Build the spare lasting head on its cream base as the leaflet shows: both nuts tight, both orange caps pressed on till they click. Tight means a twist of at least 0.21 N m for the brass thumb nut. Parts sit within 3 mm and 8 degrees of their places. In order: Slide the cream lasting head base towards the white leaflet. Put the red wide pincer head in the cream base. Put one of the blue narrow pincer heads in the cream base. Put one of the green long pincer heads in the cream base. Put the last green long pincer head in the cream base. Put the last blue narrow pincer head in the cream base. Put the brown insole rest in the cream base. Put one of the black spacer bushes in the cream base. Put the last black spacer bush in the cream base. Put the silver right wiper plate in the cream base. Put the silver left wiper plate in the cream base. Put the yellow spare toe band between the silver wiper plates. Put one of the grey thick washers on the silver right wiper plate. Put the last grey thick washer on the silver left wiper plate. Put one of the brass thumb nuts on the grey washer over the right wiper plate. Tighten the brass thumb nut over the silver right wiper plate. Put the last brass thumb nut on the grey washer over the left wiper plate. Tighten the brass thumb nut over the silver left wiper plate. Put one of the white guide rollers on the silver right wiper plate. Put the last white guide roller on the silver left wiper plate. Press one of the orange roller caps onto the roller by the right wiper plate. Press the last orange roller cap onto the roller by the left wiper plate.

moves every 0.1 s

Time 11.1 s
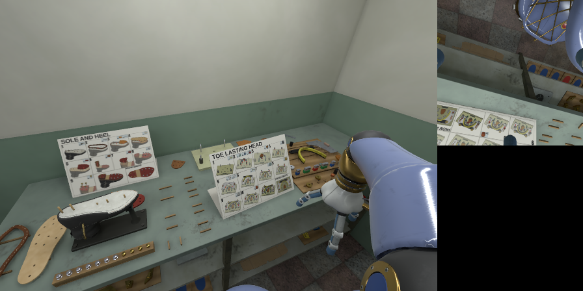C533 R579612324501600500401501483142t500418647i571541647m429541647e537536255

hold
R500497500
R500491500e500491500
R500483500e500482500
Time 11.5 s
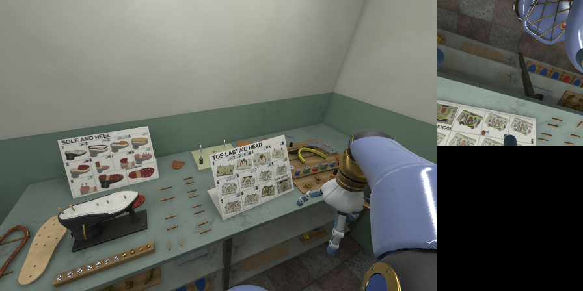C533 R579612324501600500401501483142t500418647i571541647m429541647e537536255

R500477500e500477500
R500472500e500478499
R500474500e500478500
R500478500e500478501
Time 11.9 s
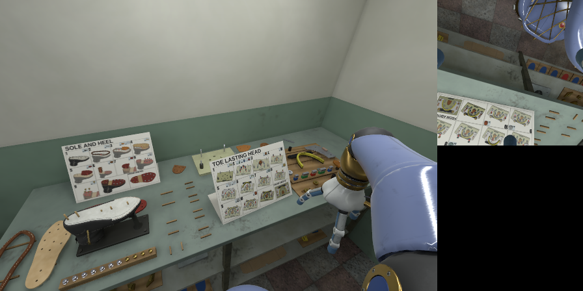C533 R579610324501600500401501483142t500418647i571541647m429541647e537536254

R500479500e500478501
R500478500e500478500
R500480500e500478500
R500486500e500479501
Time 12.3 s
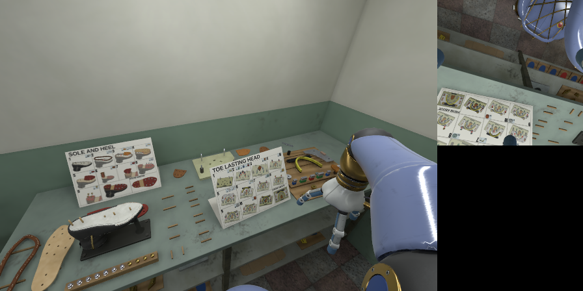C533 R579611324501600500401501483142t500418647i571541647m429541647e537536254

R500493500
hold
hold
hold
hold
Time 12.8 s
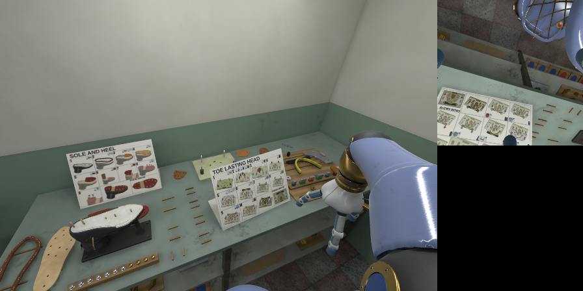C533 R579612323501600500401501483142t500418647i571541647m429541647e537536255

hold
B503495502
B507487504
B512479507
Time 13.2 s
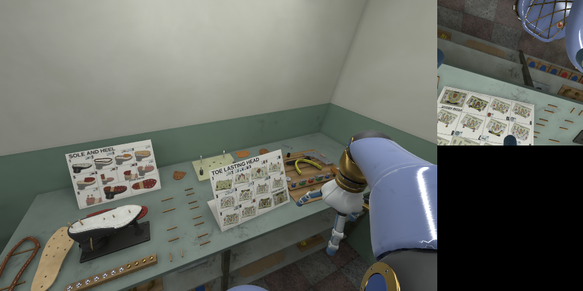C533 R579612324501600500401501483142t500418647i571541647m429541647e538536255

B516471510
R500500501 B521463513
B525456515
B529449518
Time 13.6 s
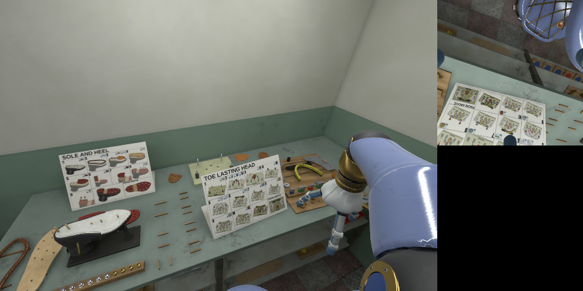C533 R579612324501600500401501483142t500418647i571541647m429541647e535536253

B531445519
B533442520
B536438521
B537437522
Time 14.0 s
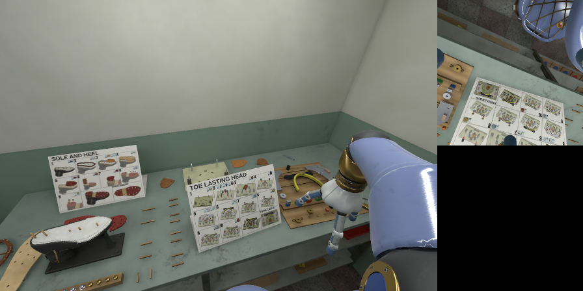C533 R579612324501600500401501483142t500418647i571541647m429541647e534536252

B536438522
B535439522
B534441520
B531445519
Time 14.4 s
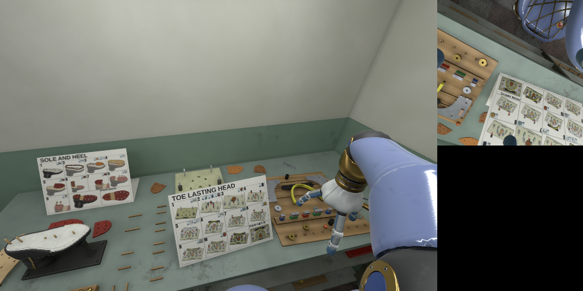C533 R579612324501600500401501483142t500418647i571541647m429541647e534536253

B529448518
B525455516
B522462513
B517470510
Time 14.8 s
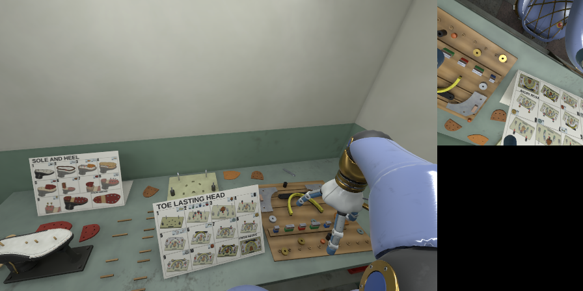C533 R579612324501600500401501483142t500418647i571541647m429541647e536536254

B512478507
B507486504
B505493502
B509495501
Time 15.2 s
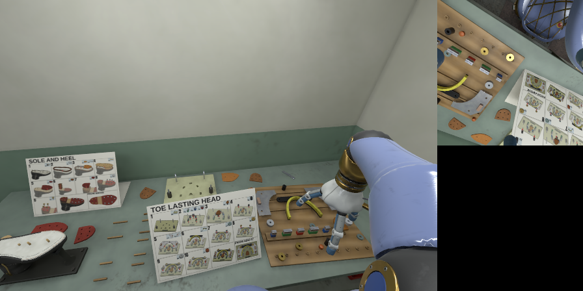C533 R579612324501600500401501483142t500418647i571541647m429541647e537536255

B518492500
B524488500
B523488500
B514493500
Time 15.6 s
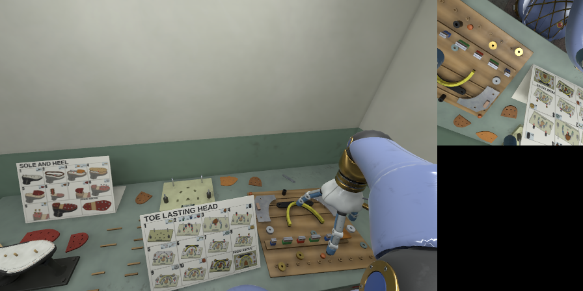C534 R579613323501600500401501483142t500418647i571541647m429541647e537536254

hold
hold
hold
hold
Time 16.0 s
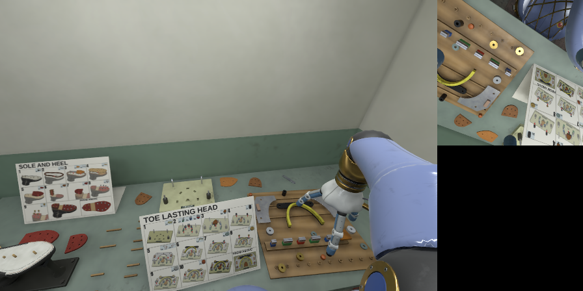C533 R579612324501600500401501483142t500418647i571541647m429541647e537536255

hold
hold
hold
R499500501
R492500507500502500500t500506500i495497500m505497500
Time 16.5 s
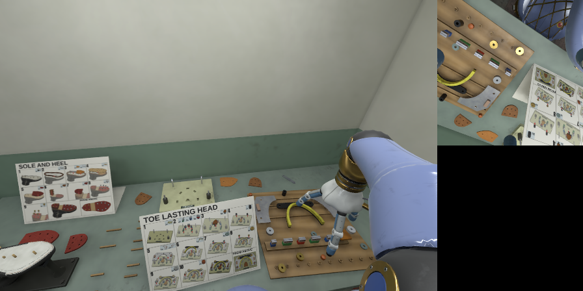C533 R579612324501600500401501483142t500418647i571541647m429541647e537536255

R482501515501505500500t500512500i490494500m510494500
R471502524501509499500t500511500i490494500m510494500
R463502531501511499500t500508500i495497500m505497500
R458502535501512500500t500506502i489494502m510494502
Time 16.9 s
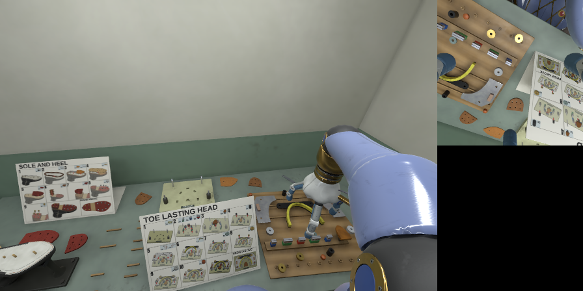C533 R568613333502600501400502494123t500431647i560535647m440535647e537536258

R457503537502512500500t500496500i499500500m501500500
R456504536502512500500t500499499i499500499m501500499
R457505536502513499500t500501498
R457507537502513499500t500512501i486492501m514492501
